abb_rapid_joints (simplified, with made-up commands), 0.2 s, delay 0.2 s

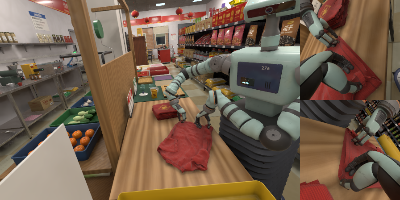R joints 9 73 -23 116 120 -74 -48, 323 -291 833, 0 0 -100, -3 100 0, 18, tips 13 24 105, 18 54 105, 3 55 105. L joints 53 2 -69 104 68 -110 67, 271 -144 844, -8 23 -97, -43 87 25, 34, tips 13 -16 105, 18 -62 105, 3 -63 105. Torso joints 255. Base. Camera 840 373 1333, -39 -84 -37, -89 45 -10
T_ROB_R: MoveAbsJ [9.4,72.8,-22.9,115.9,120.2,-74.0,-48.0], v10, fine, tool0;
T_ROB_R: g_MoveTo 18.1;
T_ROB_R: Set_thumb [12.8,23.8,104.5];
T_ROB_R: Set_index [17.6,54.3,104.9];
T_ROB_R: Set_middle [3.4,54.6,105.1];
T_ROB_L: MoveAbsJ [53.4,1.7,-68.6,103.9,68.0,-109.6,66.6], v10, fine, tool0;
T_ROB_L: g_MoveTo 33.9;
T_ROB_L: Set_thumb [12.7,-16.0,104.7];
T_ROB_L: Set_index [17.8,-62.4,105.4];
T_ROB_L: Set_middle [3.4,-62.6,104.9];
Set_torso [255.2];
Set_base [0.0,0.0,0.0];

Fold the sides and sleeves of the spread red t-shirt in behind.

T_ROB_R: MoveAbsJ [9.4,72.7,-23.0,115.8,120.0,-74.0,-48.0], v10, fine, tool0;
T_ROB_R: Set_thumb [13.2,24.1,104.5];
T_ROB_R: Set_index [17.6,54.6,105.5];
T_ROB_R: Set_middle [3.4,55.1,105.4];
T_ROB_L: MoveAbsJ [52.7,2.3,-68.7,104.9,65.4,-107.2,65.4], v20, fine, tool0;
T_ROB_L: g_MoveTo 34.0;
T_ROB_L: Set_thumb [12.9,-15.8,104.3];
T_ROB_L: Set_index [17.9,-62.7,105.5];
T_ROB_L: Set_middle [3.3,-63.3,105.3];
Set_base [0.0,0.2,0.0];
